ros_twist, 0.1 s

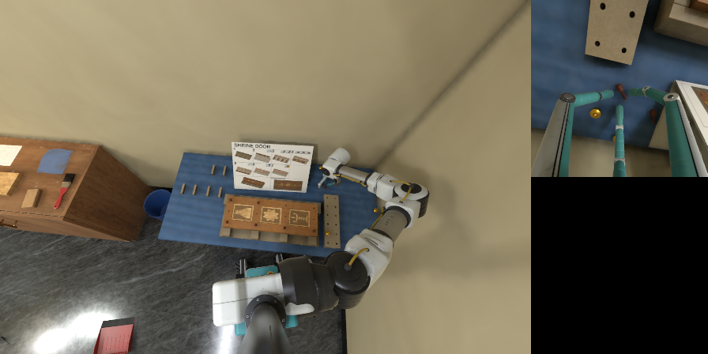R 519 -427 30, 0 0 -100, 51 86 0, 31, tips 0 -20 199, 22 13 200, -18 10 199. Base. Camera 36 -19 1236, 43 -5 -90, -13 -99 -1

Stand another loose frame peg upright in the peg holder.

twist: {linear: {x: 0.000, y: 0.000, z: 0.000}, angular: {x: 0.00, y: 0.00, z: 0.00}}
gripper: {position: 0.028}
thumb: {thumb_x: 0.000, thumb_y: 0.000, thumb_z: 0.000}
index: {index_x: -0.012, index_y: -0.006, index_z: 0.008}
middle: {middle_x: 0.000, middle_y: 0.000, middle_z: 0.000}
cmd_vel: {linear: {x: 0.000, y: 0.000}, angular: {z: 0.00}}
